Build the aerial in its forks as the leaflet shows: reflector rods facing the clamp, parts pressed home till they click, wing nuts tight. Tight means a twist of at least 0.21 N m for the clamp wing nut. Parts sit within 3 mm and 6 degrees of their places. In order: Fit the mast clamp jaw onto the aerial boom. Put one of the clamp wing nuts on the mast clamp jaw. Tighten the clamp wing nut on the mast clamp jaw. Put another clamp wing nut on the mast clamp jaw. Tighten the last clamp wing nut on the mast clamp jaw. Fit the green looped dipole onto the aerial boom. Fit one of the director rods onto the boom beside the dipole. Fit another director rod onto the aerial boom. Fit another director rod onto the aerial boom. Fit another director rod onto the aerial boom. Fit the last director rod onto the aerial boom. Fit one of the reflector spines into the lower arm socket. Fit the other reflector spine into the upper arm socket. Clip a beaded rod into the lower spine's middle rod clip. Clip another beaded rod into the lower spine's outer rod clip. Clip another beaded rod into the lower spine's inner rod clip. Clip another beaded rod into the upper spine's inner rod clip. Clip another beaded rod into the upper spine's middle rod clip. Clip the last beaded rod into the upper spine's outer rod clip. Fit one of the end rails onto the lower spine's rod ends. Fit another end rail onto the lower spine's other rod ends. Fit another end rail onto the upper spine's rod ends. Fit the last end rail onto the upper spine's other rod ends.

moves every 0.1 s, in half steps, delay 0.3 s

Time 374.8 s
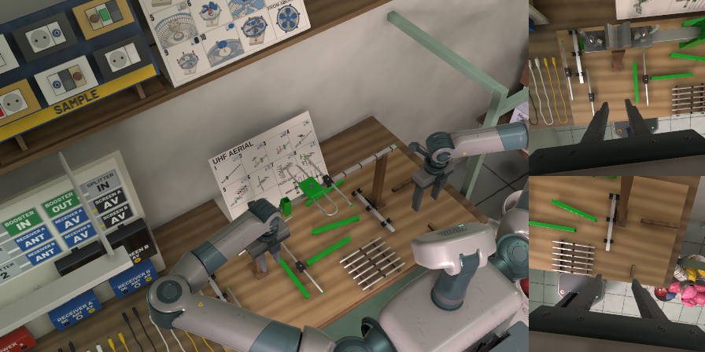C550 R606859516499600501584500554070e691782510 L477861460500600503582498557038e425784391

L439608441498504501500e487552435
L445608449498506501500e493546450
L453604456
L464582469499504503500
L478558478
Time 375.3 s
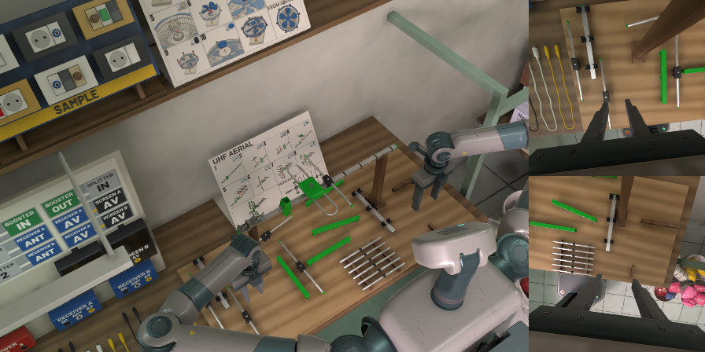C550 R606859516499600501584500554070e691781510 L465882448501600501583499555038e422794377

L489530488
hold
hold
hold
hold
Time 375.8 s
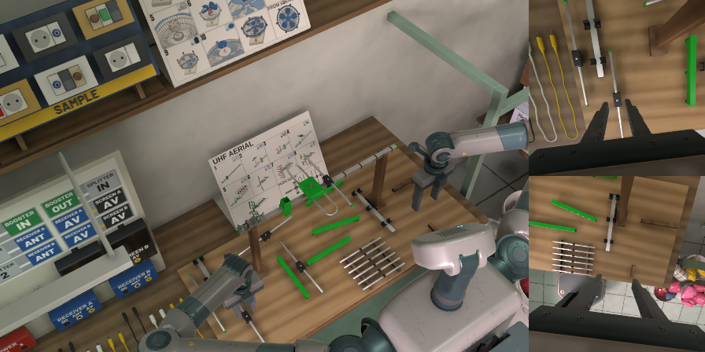C550 R606859516499600501584500554070e691782510 L459896442500600500584500554038e421802371

hold
hold
hold
L502500499
L503500501
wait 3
L500510500
L501522502499502498500
L501538502
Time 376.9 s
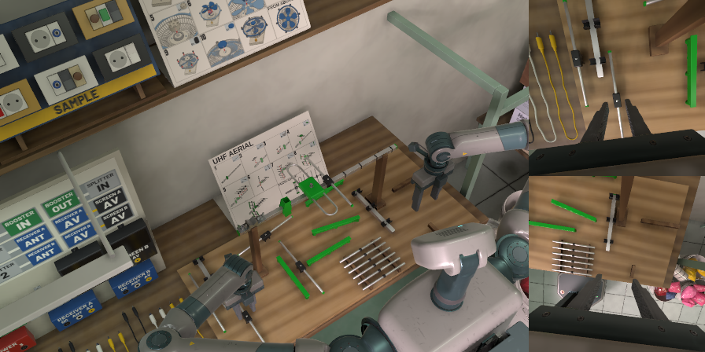C550 R606859516500600501584500554070e691782510 L459896443500600500584500554038e421802371

L501544502
L500542500
L501534497
L502520499
hold
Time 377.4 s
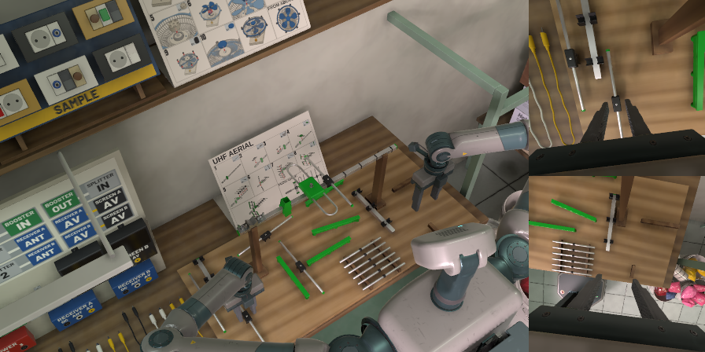C550 R606859516500600501584500554070e691782510 L459903443501600500585500553038e421805373

hold
L499498498500500500462
hold
hold
hold
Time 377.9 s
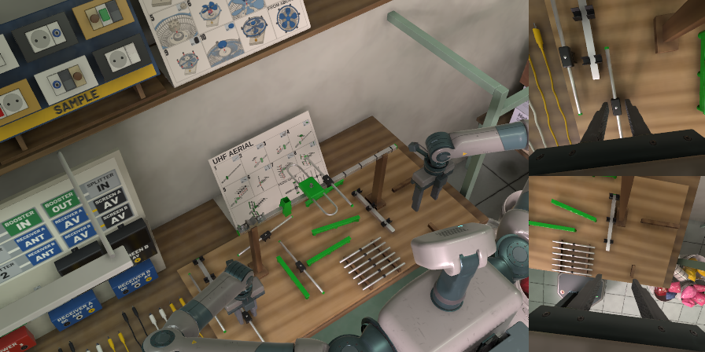C550 R606859516500600501584500554070e691782510 L459907443500600500585500553038e422807374

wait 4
L502488499
L504474498
L510450502501500502500e498472505
L521430505
L543412514501498502500
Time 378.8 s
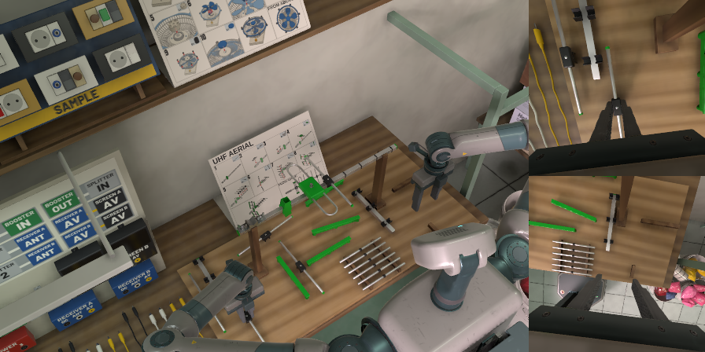C550 R606859516500600501584500554070e691782510 L459906443501600500585500553019e422807374

L565404521501498502500
L582400528502498504500
Re495500503 L590400531502498504500e514452576
L591400530502498504500e520448584
Re496500502 L591398530504498504500e523442585
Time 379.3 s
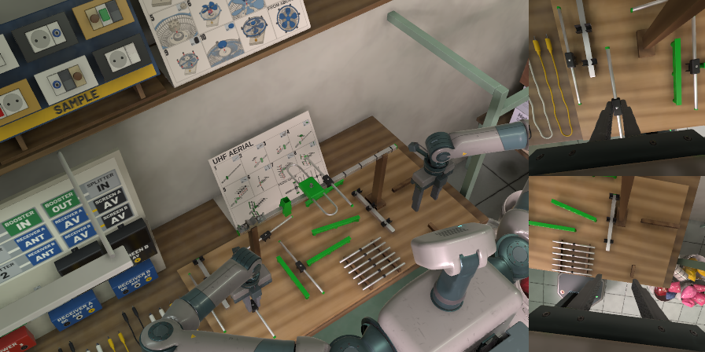C550 R606859516500600501584500554070e691782510 L468888447499600501584500554019e422798379

L590396531504500504500e527442585
L589394533504500504500e534436588
L586396537504500503500e540432587
L583396541504498504500e546428586
L581396549e552428586
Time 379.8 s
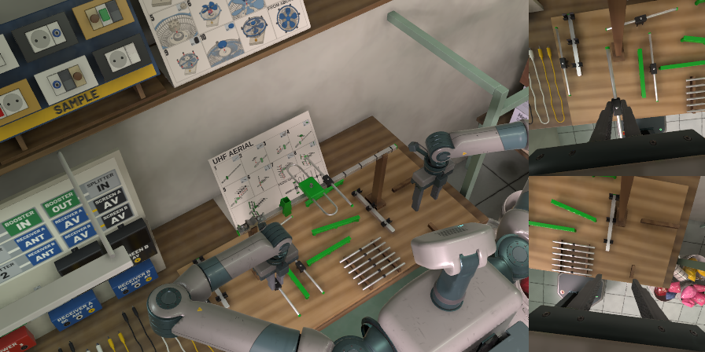C550 R606859516500600501584500554070e691782510 L486868453495600504584502555019e426789393

L581400553504498503500e561428586
L580404560
L580410569503500501500
L578418579
L578428588
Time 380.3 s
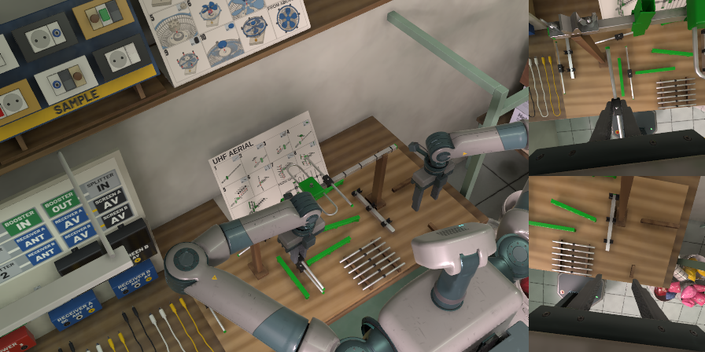C550 R606859516500600501584500554070e691782510 L505844465492599506583503556019e439770415

L577442598
L573454604501502497500
L568468611500502496500
L566480617499502494500e588502576
L560494622497502495500
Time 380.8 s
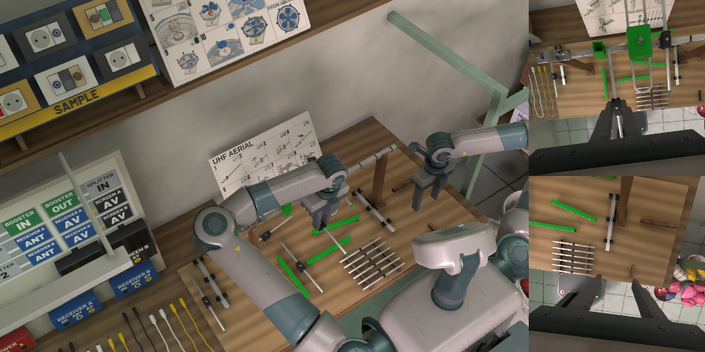C550 R606859516500600501584500554070e691782510 L520831482492599506583503556019e453762429

L554502625497502495500
L548510626497502495500
L544516626497502495500
L537522625497502495500
L530528617498502496500
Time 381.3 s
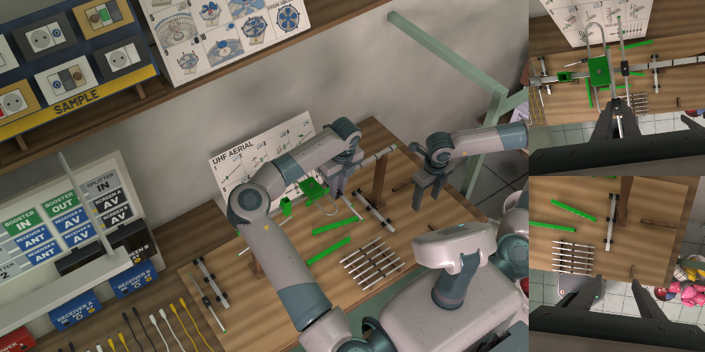C550 R606859516500600501584500554070e691782510 L535828511497600502584502554019e477764449

L523526594499502498500
L514522567
L505512536
hold
hold
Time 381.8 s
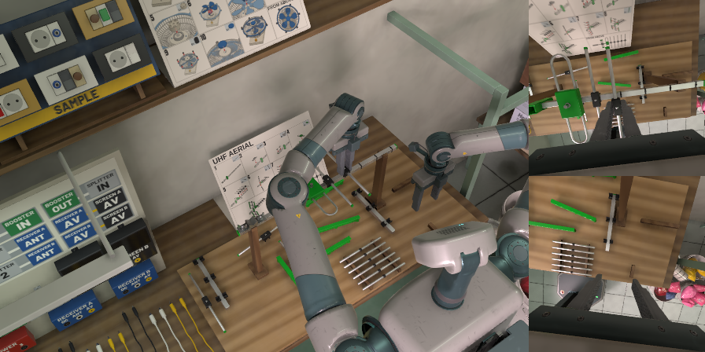C550 R606859516500600501584500554070e691782510 L542833534500600498585501553019e499772461

hold
hold
L501500497
hold
hold
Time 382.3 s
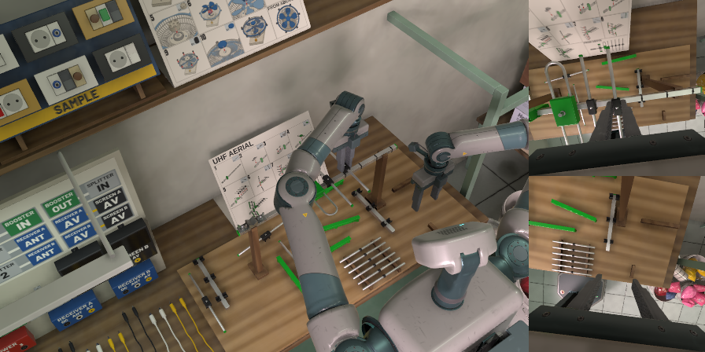C550 R606859516500600501584500554070e690782510 L542834536499600500585501553019e501773461

hold
hold
hold
L497496495
hold
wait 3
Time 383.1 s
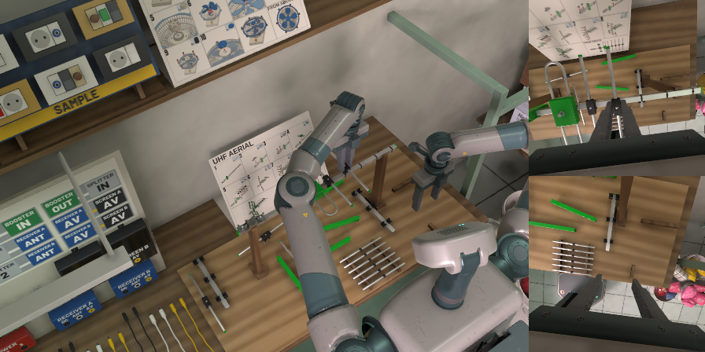C550 R606859516499600501584500554070e691782510 L542834536499600500585501553019e501773462

L500502496
L500506496502500499500
L499512494
L497514495
L498516496
L498516496
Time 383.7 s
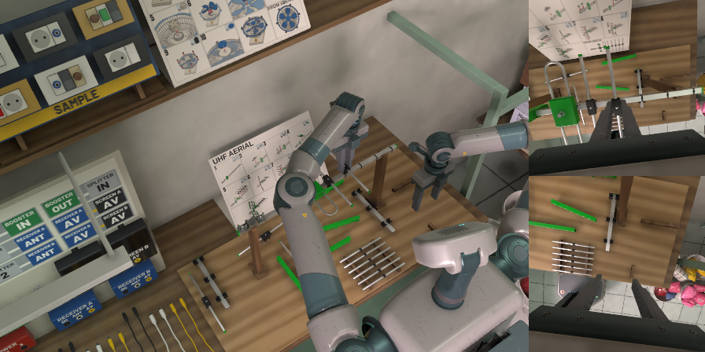C550 R606859516499600501584500554070e691782510 L542835536500600500585500553019e500774461

L500516496
L500516496
L498516496
L498514496
L498514496
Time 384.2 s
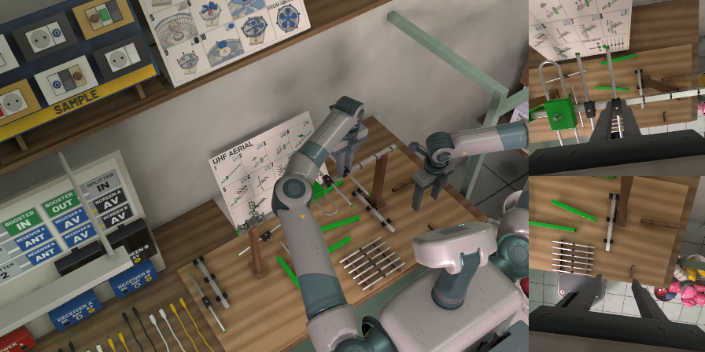C550 R606859516499600501584500554070e691782510 L542839536500600500585500553019e499776462

L498518496
L498522496
L498524496
hold
hold
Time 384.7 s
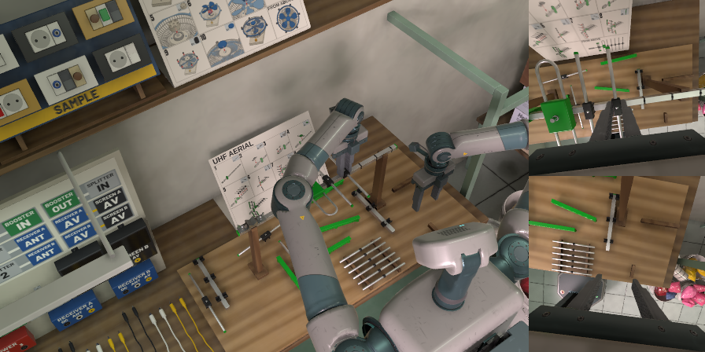C550 R606859516499600501584500554070e691782510 L542840536500600501585500553019e499777462

L498506496500500500500
L498510496
L498506496
L499500494502500499515
L499498494
hold
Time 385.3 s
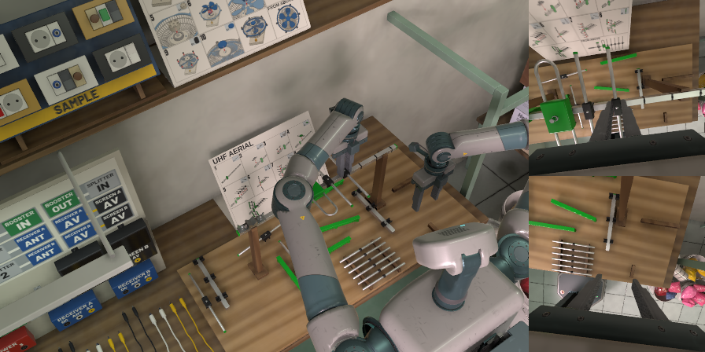C550 R606859516499600501584500554070e690782510 L542840536500600500585500553019e499777462

hold
L500494496
L501494497
L501490497
L500480496
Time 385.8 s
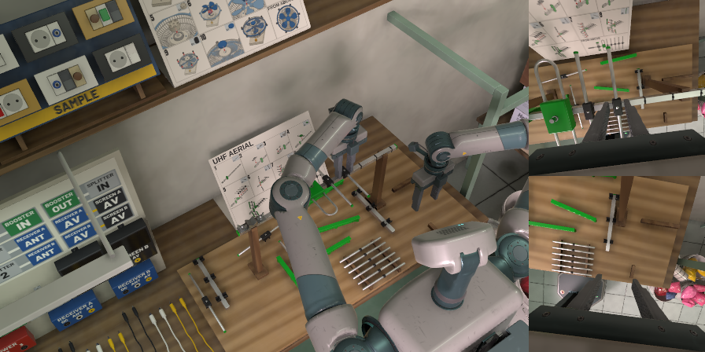C550 R606859516499600501584500554070e691782510 L542840535501600501585499553034e498777461

L501470493
L508464480500502500500
L518464464501502502500
L533470441501504502500
L546476423503504501500e476474488
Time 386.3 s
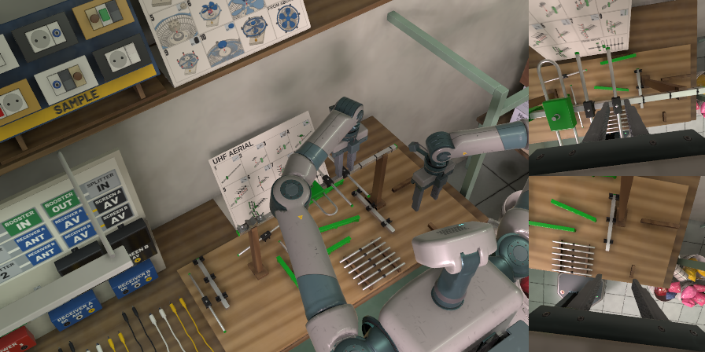C550 R606859516499600501584500554070e691782510 L542837535501600501585499553034e498776461

L555484405504504503500e472474485
L558490394505504502500e471474483
L554500390506502504500e475480486
L546510391509500504500e475484486
L525528400510500506500e473492487
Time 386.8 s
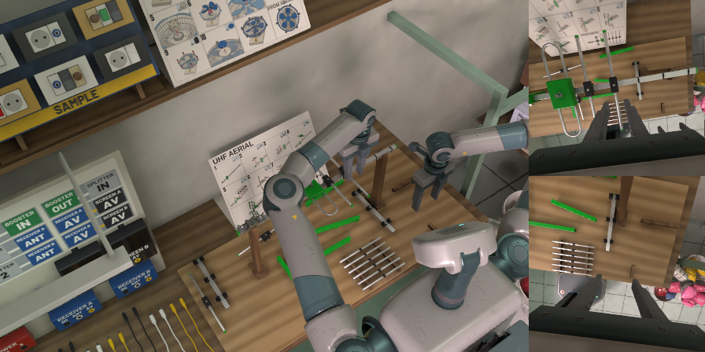C550 R606859516499600501584500554070e691782510 L549832524499600503586499551034e493770458

L504546411513498507500
L477568424513498509500
L458586436514496511500
L445598445514498511500
L438606453514498511500
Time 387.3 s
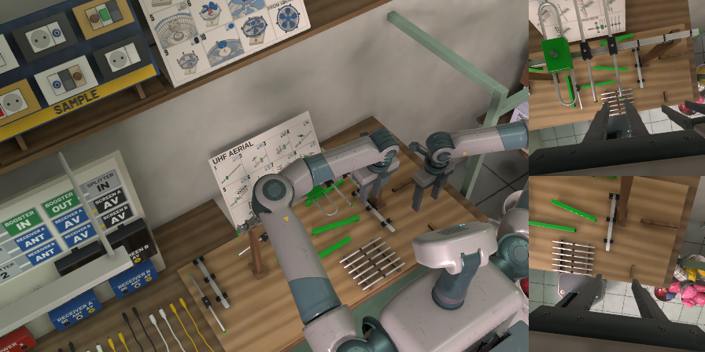C550 R606859516499600501584500554070e691782510 L557835503495599511587499550034e486766455

L434608462516500510500
L431610466516500510496e457552486
L428608469516500510500
L424606469516502510500
L417600473514502511500
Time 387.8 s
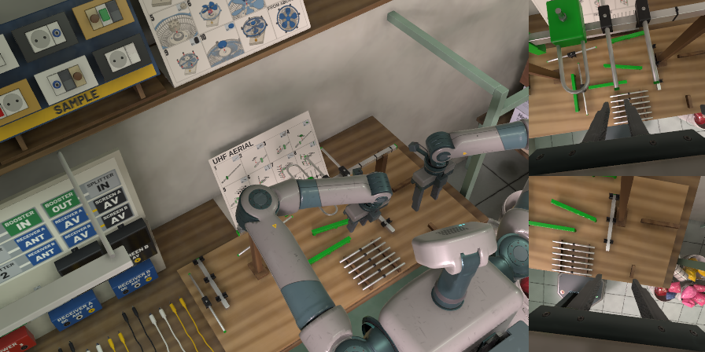C550 R606859516499600501584500554070e691782510 L546856492487597522586500552034e476774452

L410596476513500509500
L400586484513498509500
Re496500502 L393578492515496508500e436552454
L390568500513494509500e440544452
Re495500503 L394558507513492507500e446536451
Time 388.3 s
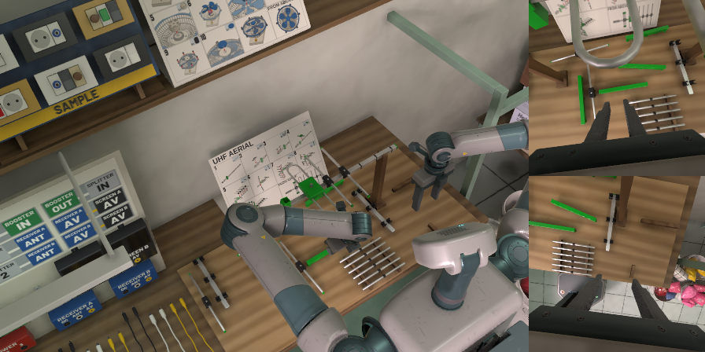C550 R606859516499600501584500554070e691782510 L530879487480592533586500551030e465787447

L412542509510494506500
L437526508506496504500
L464512505504498503500
hold
L495500498
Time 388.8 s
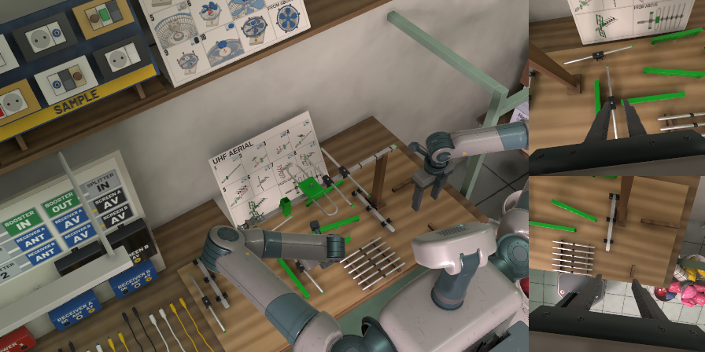C550 R606859516499600501584500554070e691782510 L508893487474588541584500554030e453796437

hold
hold
hold
hold
hold
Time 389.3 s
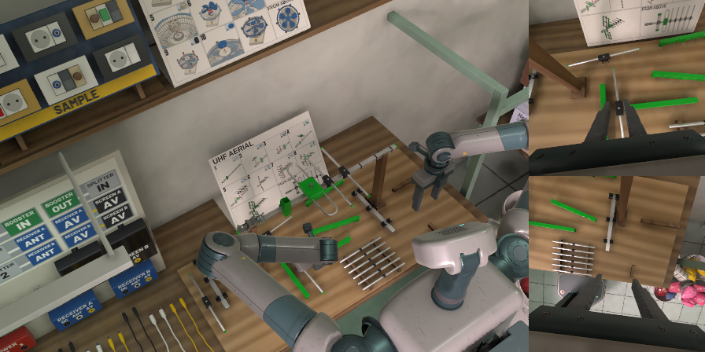C550 R606859516499600501584500554070e691782510 L503895488473587542583500555030e451797435

hold
L502498499
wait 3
L499504498500498500500
L500512500
L498524501
L498532501500498500500
L499538498e507528505
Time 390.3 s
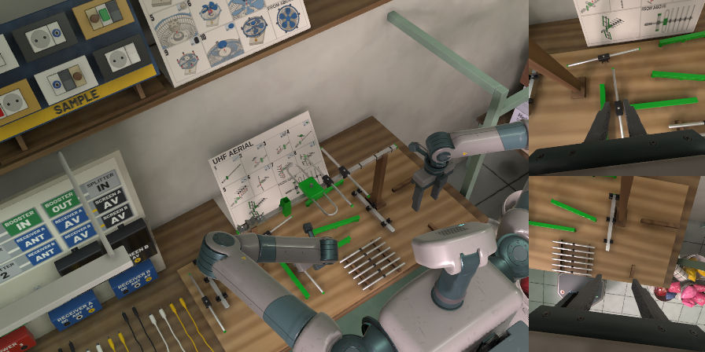C550 R606859516499600501584500554070e691782510 L503895488472587541583500555030e451797435

L499536498e506528504
L501530497e506524504
L499522498e503518501
Le503512501
hold
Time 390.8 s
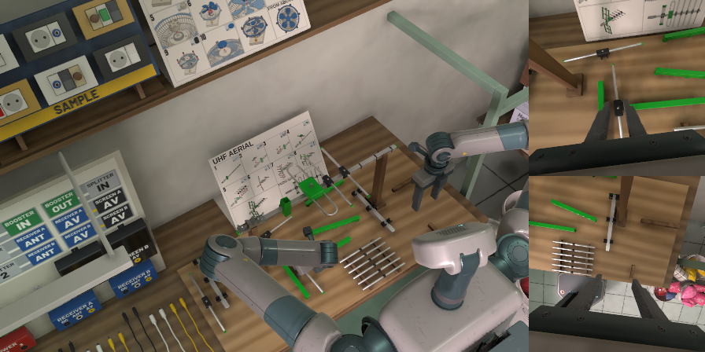C550 R606859516499600501584500554070e691782510 L503903489472587541582500557030e452804436

L501500497
L501500497502500499470
hold
hold
hold
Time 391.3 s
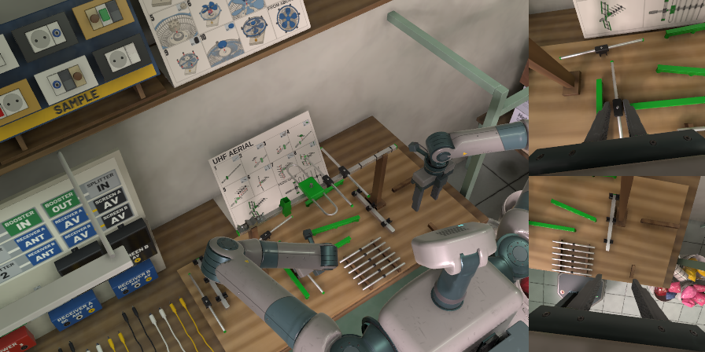C550 R606859516499600501584500554070e691782510 L503905489472587541582500557030e452805436

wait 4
L498490496
L500482496
L502464495e502470504
L507450492501500502500e504460507
L525440478
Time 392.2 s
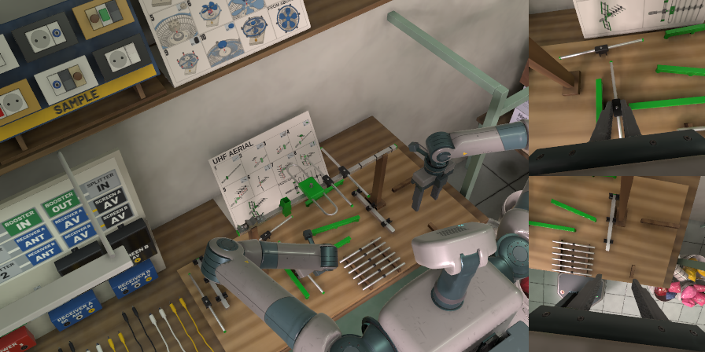C550 R606859516499600501584500554070e691782510 L503905489472587541582500557019e452805436

L548440462500502504500
L573442449501502506500
L591444445499502507500e568488560
L606444448499504507500e588484572
L613444458499504507500
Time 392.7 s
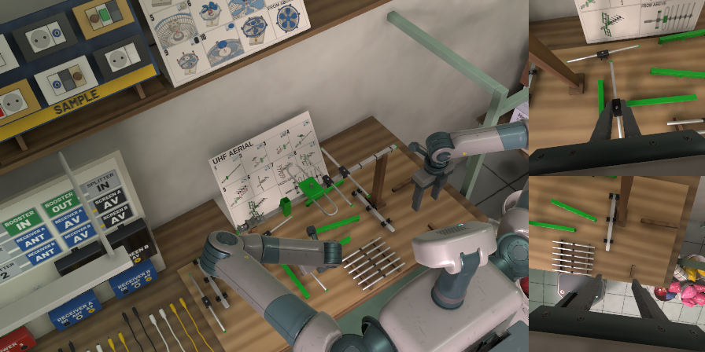C550 R606859516500600501584500554070e691782510 L507895486472586542583500556019e453799437

L619442473501504506500
L621440486501504506500
L619436500502506504500e613476559
L618432512502508499500e602466547
L614426521504510494500e584462533
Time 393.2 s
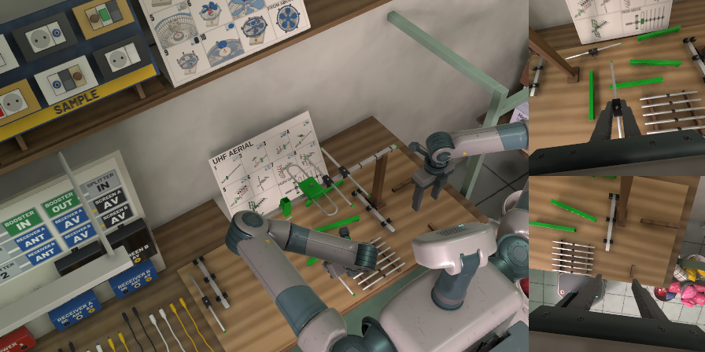C550 R606859516499600501584500554070e691782510 L529884476468585543584504554019e471796451

L608422531506510490500e564458524
L599414544508512485500e547456512
L591412555509512482500e528458506
L580410569509512482500e516458501
L565410579507510483500e503458496
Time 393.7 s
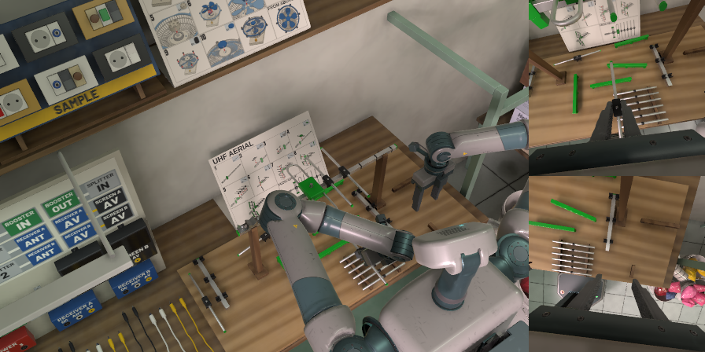C550 R606859516499600501584500554070e691782510 L554869479472584546587503549019e492789461

L548410590505508484500
L529412597504506487500
L507416602504502491500
L485422604502500495500
L464432606499496498500
